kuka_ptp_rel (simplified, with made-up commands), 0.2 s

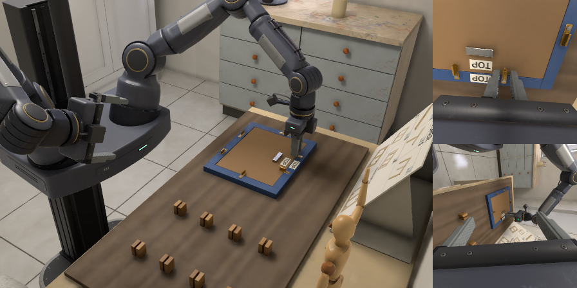R joints 23 11 7 103 36 87 -30, 373 -173 294, -10 88 -47, -6 47 88, 110. L joints 24 46 20 78 -40 61 19, 551 321 51, 0 0 -100, -14 99 0, 18. Torso joints 530. Base. Camera 1031 -652 794, -52 64 -56, 78 63 1

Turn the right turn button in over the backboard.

L: PTP_REL {A1 1.33, A2 -2.94, A3 0.41, A4 1.78, A5 0.93, A6 0.68, A7 -1.40}
